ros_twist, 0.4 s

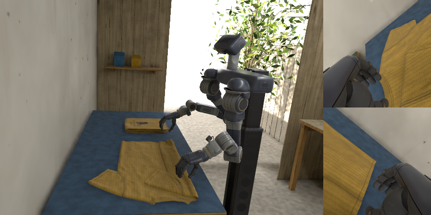R 343 -241 912, 26 0 -97, 97 0 26, 38, tips 15 20 124, 21 73 126, 4 74 125, -13 74 122, -28 76 110. L 344 374 913, 26 0 -97, -97 -1 -26, 38, tips 15 -20 124, 21 -73 126, 4 -73 125, -12 -74 121, -28 -76 109. Base. Camera 619 1414 1494, -14 -96 -25, -99 12 7

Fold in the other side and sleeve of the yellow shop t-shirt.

right_twist: {linear: {x: 0.090, y: 0.000, z: -0.001}, angular: {x: 0.00, y: 0.13, z: 0.02}}
right_gripper: {position: 0.038}
right_thumb: {thumb_x: 0.000, thumb_y: 0.000, thumb_z: 0.000}
right_index: {index_x: 0.000, index_y: 0.000, index_z: 0.000}
right_middle: {middle_x: 0.000, middle_y: 0.000, middle_z: 0.000}
right_ring: {ring_x: 0.000, ring_y: 0.000, ring_z: 0.000}
right_little: {little_x: 0.000, little_y: 0.000, little_z: 0.000}
left_twist: {linear: {x: 0.139, y: -0.032, z: 0.006}, angular: {x: 0.02, y: 0.12, z: -0.02}}
left_gripper: {position: 0.039}
left_thumb: {thumb_x: 0.000, thumb_y: 0.000, thumb_z: 0.000}
left_index: {index_x: 0.000, index_y: 0.000, index_z: 0.000}
left_middle: {middle_x: 0.000, middle_y: 0.000, middle_z: 0.000}
left_ring: {ring_x: 0.000, ring_y: 0.000, ring_z: 0.000}
left_little: {little_x: 0.000, little_y: 0.000, little_z: 0.000}
cmd_vel: {linear: {x: 0.000, y: 0.000}, angular: {z: 0.000}}
